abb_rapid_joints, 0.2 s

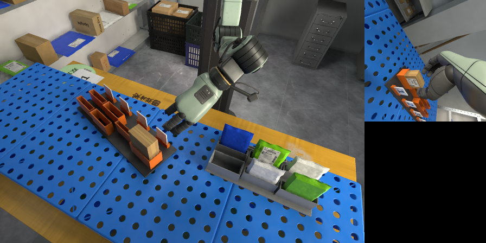R joints -14 23 96 -46 -95 7, 655 -29 300, -18 -54 -82, 94 -33 1, 48, tips 20 23 149, 31 89 150, 8 91 149, -14 49 80. Torso joints 730. Camera 1048 94 774, -62 -18 -76, -29 96 1
MoveAbsJ [-13.7,23.1,96.1,-45.9,-95.2,6.7], vmax, fine, tool0;
g_MoveTo 48.3;
Set_thumb [19.5,22.6,148.8];
Set_index [30.6,89.5,150.0];
Set_middle [8.2,90.7,149.4];
Set_ring [-14.0,48.6,79.7];
Set_torso [730.0];

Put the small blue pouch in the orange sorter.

MoveAbsJ [-20.5,22.3,99.1,-47.5,-99.5,7.1], vmax, fine, tool0;
g_MoveTo 34.1;
Set_thumb [19.6,29.9,148.8];
Set_index [30.6,79.8,150.0];
Set_middle [8.2,80.4,149.4];
Set_ring [-14.2,48.6,79.9];
